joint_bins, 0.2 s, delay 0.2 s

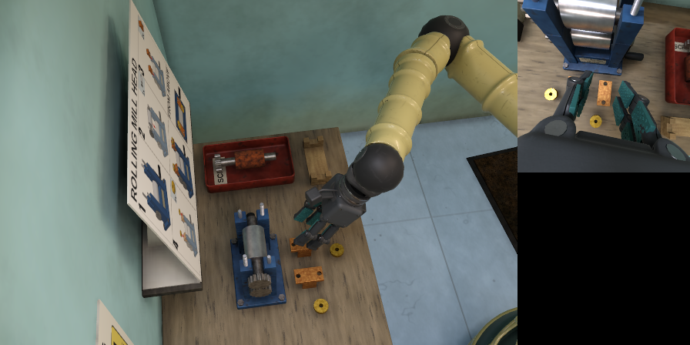R joints 138 89 59 129 -105 -87 -111, 601 -502 111, 48 -17 -86, -48 -87 -9, 46. Torso joints 416. Camera 898 -49 1143, -22 -51 -84, -89 45 -4

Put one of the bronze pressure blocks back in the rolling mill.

127 129 127 128 127 129 123 105 128
